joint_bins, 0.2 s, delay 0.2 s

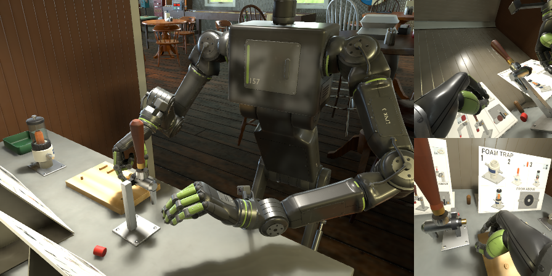R joints 13 29 -17 128 8 -90 76, 476 -210 946, 31 35 -88, 78 -62 3, 12, tips 15 28 124, 16 67 125, 6 44 74, -10 40 65, -21 39 59. L joints 43 31 -73 84 -119 -32 170, 565 -14 970, 65 -69 -32, -23 23 -95, 0, tips 15 -41 124, 21 -51 125, 4 -50 125, -12 -51 122, -28 -53 109. Torso joints 457. Base. Camera 979 357 1393, -76 -50 -42, -54 84 -2

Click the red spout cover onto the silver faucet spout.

159 126 116 71 185 155 60 43 128 128 128 128 128 128 128 128 128 128 128 128 128 127 128 128 128 128 128 128 128 128 0 128 128 128 128 128 128 128 128 128 128 128 128 128 128 128 128 128 128 128
